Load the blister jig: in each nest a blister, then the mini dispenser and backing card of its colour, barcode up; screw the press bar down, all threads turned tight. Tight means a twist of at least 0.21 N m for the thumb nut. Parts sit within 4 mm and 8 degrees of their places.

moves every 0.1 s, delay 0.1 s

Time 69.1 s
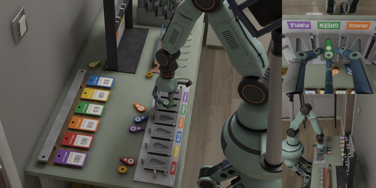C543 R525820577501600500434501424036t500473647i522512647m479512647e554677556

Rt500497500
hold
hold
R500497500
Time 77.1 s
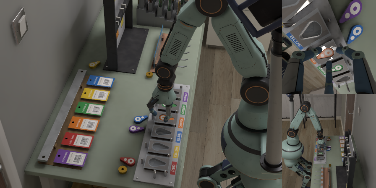C543 R520817558498600501465499594046t500469647i526515647m473516647e555675546

R455498503500472499500
R452503504500466499500
R461509503500470499500
R473513502500479500500
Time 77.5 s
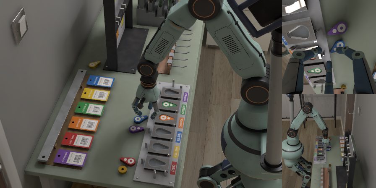C543 R503816559500600500432500574045t500469647i526515647m474516647e548679547

R487512501500490500500
R496509501
hold
R500501500
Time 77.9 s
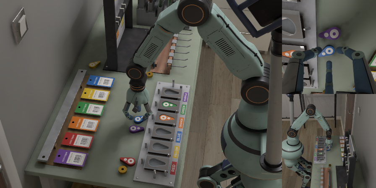C543 R496821560501600500419501559045t500469647i526515647m474516647e541685548

hold
hold
hold
R500505500
R500511500499499501500
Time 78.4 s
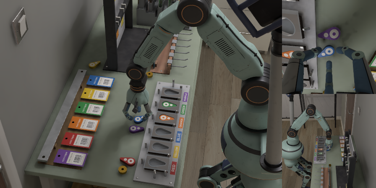C543 R496821560501600500420500560045t500469647i526515647m474516647e541685548

R500513500
R500510500500500500500
R500506500
hold
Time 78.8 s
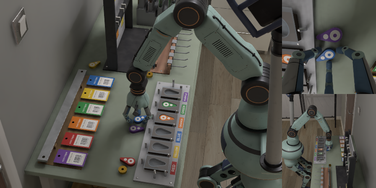C543 R496826560500600499419500559045t500469647i526515647m474516647e538687549

R500500500
hold
Rt500506500i494497500m505497500
Rt500502499i497498499m502498499
Rt500503499i496498499m503498499
